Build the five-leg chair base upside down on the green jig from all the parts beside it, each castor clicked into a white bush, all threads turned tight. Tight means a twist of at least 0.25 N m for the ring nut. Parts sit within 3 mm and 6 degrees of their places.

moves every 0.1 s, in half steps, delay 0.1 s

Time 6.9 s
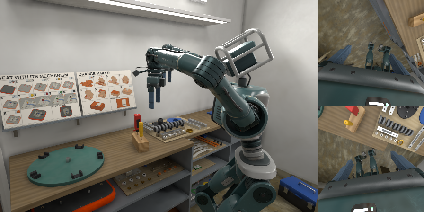C514 R512543573499600500532500595110e577511602 L498553462499600500519500598110e544512403

B504488524
B502492515
B500497507
B497497505
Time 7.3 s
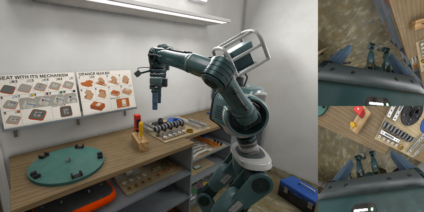C514 R507543571499600500525500597110e571511604 L500553460499600500513500599110e548512403

B493492511
B487486520
B481480528
B476474535
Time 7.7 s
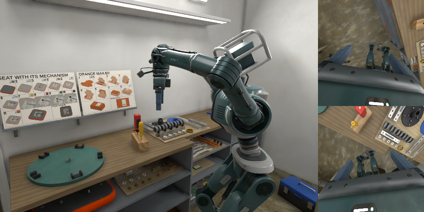C514 R507544570500600500522500598110e570511606 L505553458499600500509500600110e555512404

B473470540
B471467544
B470465547
B469464548
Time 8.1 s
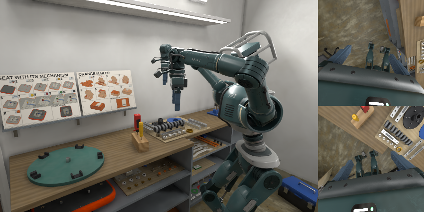C514 R513543569499600500510500599110e571511611 L523553457499600500497500600110e580512409

B469464548
B471466546
B473470541
B477474536
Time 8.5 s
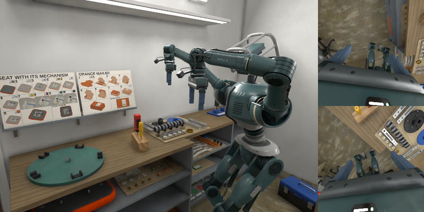C514 R519543568499600500495500600110e570511618 L546553459499600500483500599110e608512419

B481478530
B486484522
B491490514
hold
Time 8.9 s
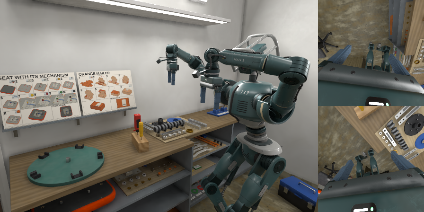C514 R522543568499600500486500599110e568511623 L559553462499600499474500596110e625512428

hold
hold
hold
hold
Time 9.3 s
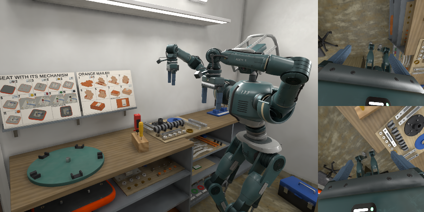C514 R522543567499600500485500599110e568511623 L560553462499600500473500596110e627512429

hold
hold
R499510512500502500460
R497522528500504500460
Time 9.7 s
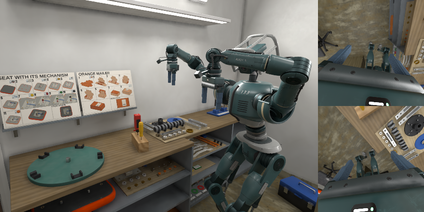C514 R522543567499600500485500599110e568511623 L560553462499600500473500596110e627512429

R491540549500508500462
R489556567500510500500
R487566579500512500500e514538564
R487566581500512500500e517540560
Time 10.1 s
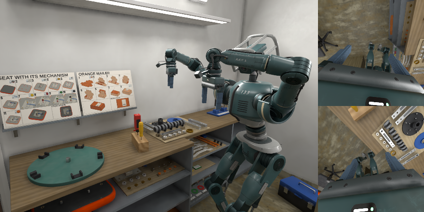C514 R520554580499600500492500600072e570519636 L560553462499600500473500596110e627512429

R487566581500512500500e516544556
R487568581500514500500e517546552
R487568581501514498500
R487566581500512500500
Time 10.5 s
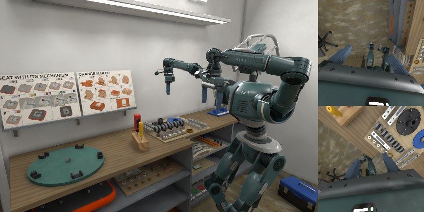C514 R518567596499600499501501600066e573526645 L560553462499600500473500596110e627512429

R487566581502512501500
R487566581502512501500
R485566581500512500500e518554534
R487566581500514500500e515556529
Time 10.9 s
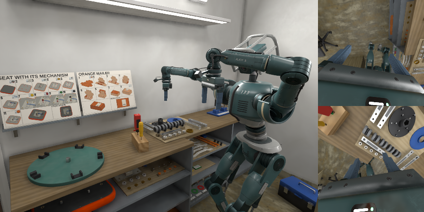C514 R515582614499600500510500599066e577537654 L560553462499600500473500596110e627512429

R487566581500514500500e517546523
R487564579500512500500e518538519
R487566581502512501500e514538516
R487566581502514501500
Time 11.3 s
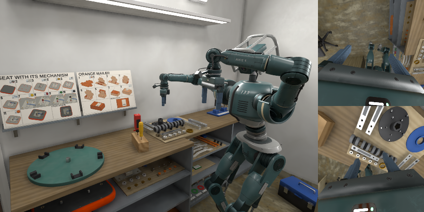C514 R512596632500600499520501598066e581548660 L560553462499600500473500596110e627512429

R487568581500514500500
R485566581500512500500
R485564581502512501500
R487566579502512501500
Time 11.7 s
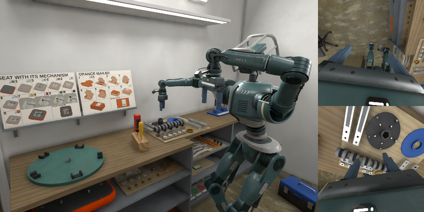C514 R508611650500600499530501595066e583554661 L560553462499600500473500596110e627512429

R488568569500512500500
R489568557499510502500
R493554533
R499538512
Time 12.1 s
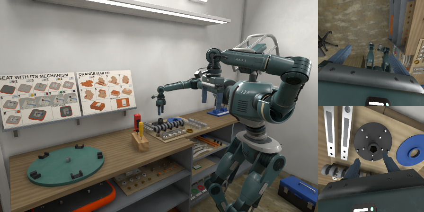C514 R506627666500600499538501592066e579556660 L560553462499600500473500596110e627512429

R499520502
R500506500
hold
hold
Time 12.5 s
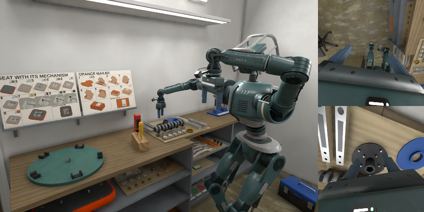C514 R506632667500600500538500592066e578558659 L560553462499600500473500596110e627512429

hold
R511492490
R525486477
R543480464
R553480454501502498500
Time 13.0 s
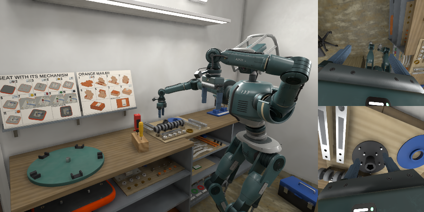C514 R508630665499600500538500592066e582558661 L560553462499600500473500596110e627512429

R538502466
R516524486
R505522497
hold
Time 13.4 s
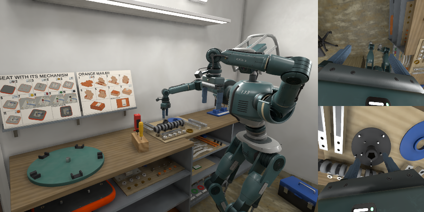C514 R516630658500600500539500592066e589559665 L561553462499600500473500596110e627512429

hold
hold
hold
R504514499
R507528498
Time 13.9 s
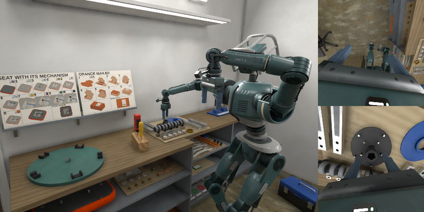C514 R516631658500600500539500592066e589559665 L560553462499600500473500596110e627512429

R507540498
R502544499
R500540500
R500532500
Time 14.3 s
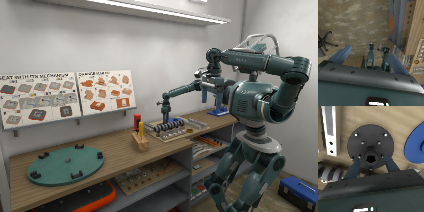C514 R517639658500600500539500592066e588560664 L560553462499600500473500596110e627512429

R500518500
R499506502
R500500500
hold
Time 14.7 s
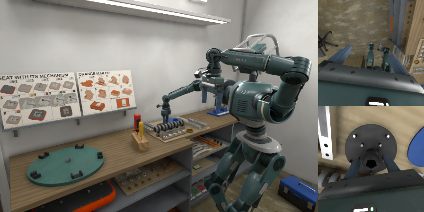C514 R517644658500600500539500592066e586560664 L560553462499600500473500596110e627512429

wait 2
R500500500500498500460
R500500500500498500460
R500500500500500500460
R500500500500500500460
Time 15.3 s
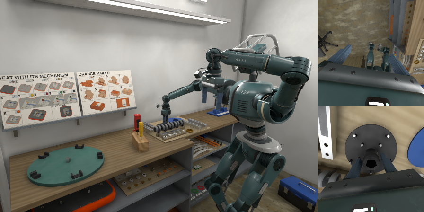C514 R517644658500600500538500592052e586560664 L560553462499600500473500596110e627512429

R500500500500500500460
R500500500500500500490
R500492500500500500490
R500476500500500500490
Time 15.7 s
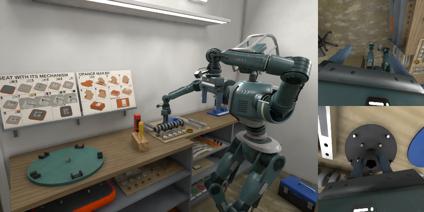C514 R517644658500600500538500592043e587560664 L560553462499600500473500596110e627512429

R498454499
R498438499
R499428498
R497426495
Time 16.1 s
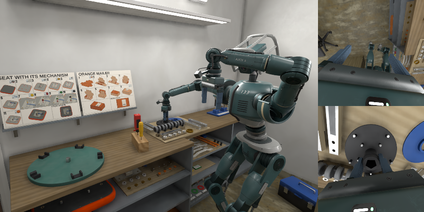C514 R517634658500600500538500592043e589560665 L560553462499600500473500596110e627512429

R496424491500502500500
R493424488
R491424485
R488424482499502502500
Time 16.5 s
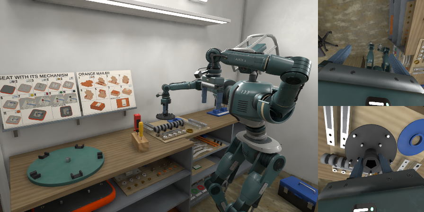C514 R516617656500600500539500592043e591559666 L560553462499600500473500596110e627512429

R484422475499504502500
R481422468500504500500
R477426461500504500500
R473430454500504500500
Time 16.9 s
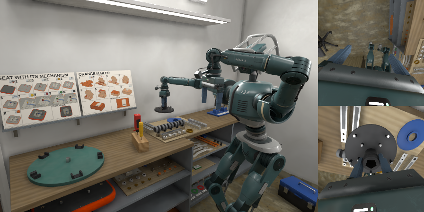C514 R513601650500600500542500591043e587556664 L560553462499600499473500596110e627512429

R467432444500506500500
R463440437502508501500
R459450429502508501500
R454460424500508500500e451466452
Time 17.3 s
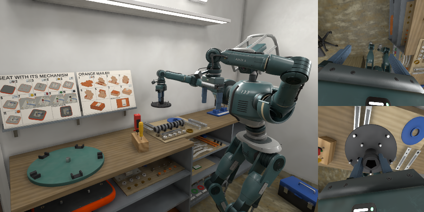C514 R505587637500600500546499589043e577550657 L560553462499600499473500596110e627512429

R459470429500508500500e456470453
R470480449499506502500e470478465
R484490473
hold
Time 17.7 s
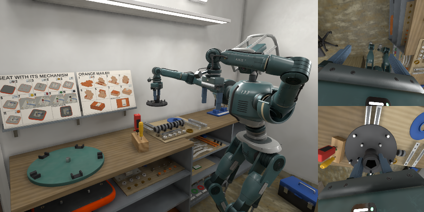C514 R497582624500600500551500586043e567544648 L560553462499600500473500596110e627512429

R501496498500500500500
hold
hold
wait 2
B504502500
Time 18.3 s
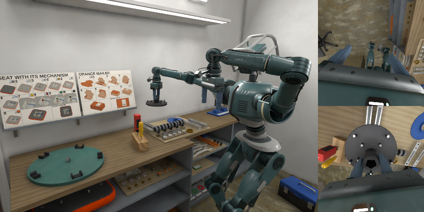C514 R497582623500600500551500586043e567543647 L560553462499600500473500596110e627512429

B510504500
B518507499
B525510499
B531513499
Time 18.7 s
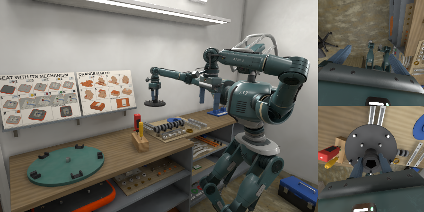C514 R493582620500600500551500586043e563543644 L556553459499600499473500596110e623512426

B537515499
B543517498
B548520498
B553522498
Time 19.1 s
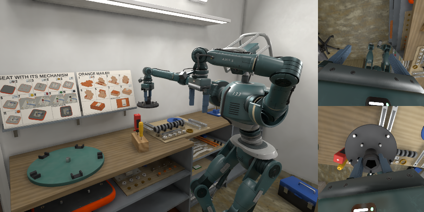C514 R478582609500600500551500586043e550543634 L541553448499600499473500596110e609512416

B557523498
B560524498
B562525498
R500498500 B564526498
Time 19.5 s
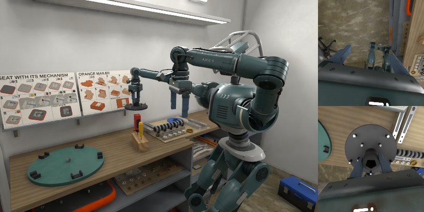C514 R457582593500600500552500586043e530543618 L518553431499600499474500597110e587512399

B564526498
B564526498
B564526498
B564526498
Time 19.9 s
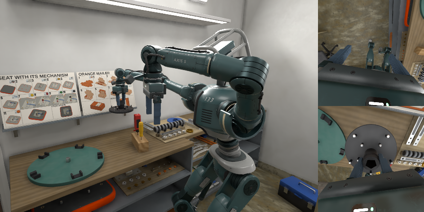C514 R433582575500600500552500585043e506543600 L493553413499600500474500597110e562512381

B560525498
B557523498
B554522498
B548520499
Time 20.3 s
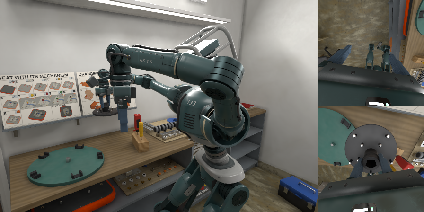C514 R410582558500600500553500585043e483543582 L470553396499600500475500597110e538512363

B544518499
B539515499
B532513499
B525511499
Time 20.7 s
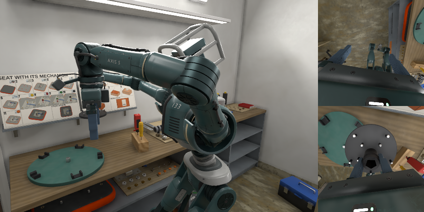C514 R394582547500600500553500585043e466543570 L453553384500600500475500597110e520512350

B519508499
B512505499
hold
hold
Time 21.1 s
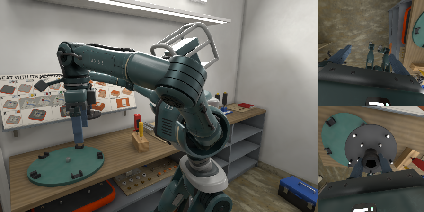C514 R388582542500600500553500585043e459543564 L446553379500600500476500597110e512512345

hold
hold
hold
hold
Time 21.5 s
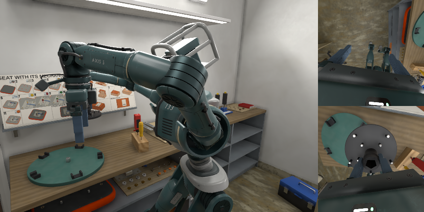C514 R388582543500600500553500585043e459543564 L447553380499600500476500597110e512512345

hold
R495510488
R486524474500502500500
R476546457500504500500
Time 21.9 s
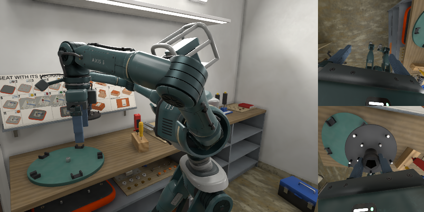C514 R388584541500600500553500585043e458544564 L447553380499600500476500597110e512512345

R468562440500506500500
R462572432501506498500
R461574430501506498500
R461576430500508500500
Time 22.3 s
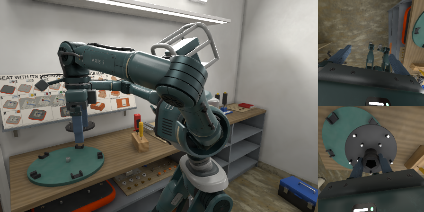C514 R380598528501600500557499582043e451547557 L447553380499600500476500597110e512512344

R462574432500508500500e458524437
R462574430500506500500e459526429
R462574432500506500500e462534424
R469574446500504500500e470542432
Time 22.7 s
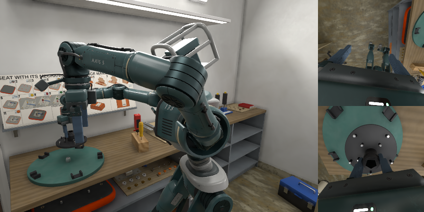C514 R371616512502600500562499579043e441553542 L447553380499600500476500597110e512512345

R477570461500504500500e480540443
R489558480e489530464
R495540495
R500518500
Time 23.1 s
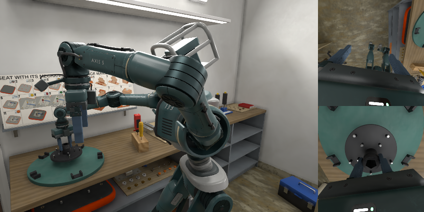C514 R367631505502600500564499577043e436562530 L447553379499600500476500597110e512512344

hold
hold
hold
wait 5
R503504505
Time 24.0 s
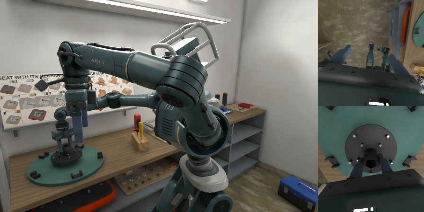C514 R367632505502600500563499577043e436563529 L447553380499600500476500597110e512512344

R504510507
R503510505
R502506501
R501504498
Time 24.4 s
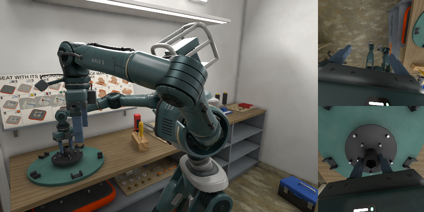C514 R368634506502600500564499577043e437564530 L447553380499600500476500597110e512512344

R500504500
R500508500
R500512500
R500508500
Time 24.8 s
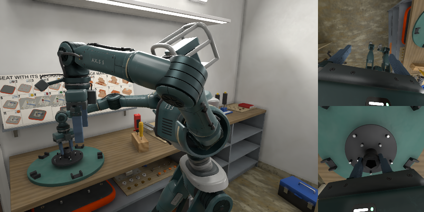C514 R368637506502600500564499577043e436565530 L447553380499600500476500597110e512512344

hold
hold
R500506500
R500514500
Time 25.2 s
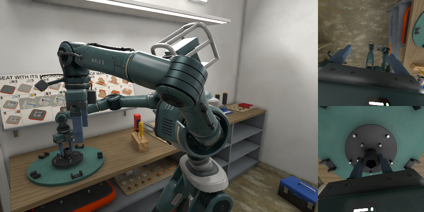C514 R368638506502600500564499577043e436566529 L447553380499600500476500597110e512512344

R500516500
R500514500499500502500
R500508500
hold
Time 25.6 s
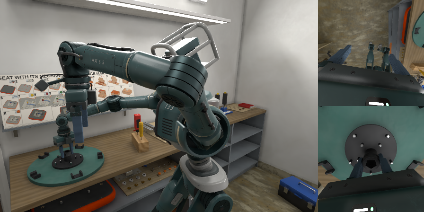C514 R368641506501600499563500577043e436568529 L447553379499600500476500597110e512512344

R500502500
hold
R500504500501500498522
hold
hold
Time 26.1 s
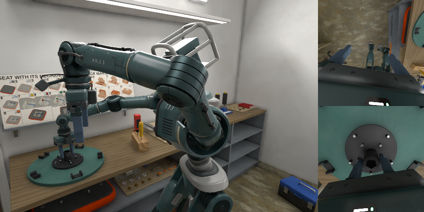C514 R368642506501600499563500577051e437568529 L447553380499600500476500597110e512512344

hold
hold
hold
R500498500
R500486500
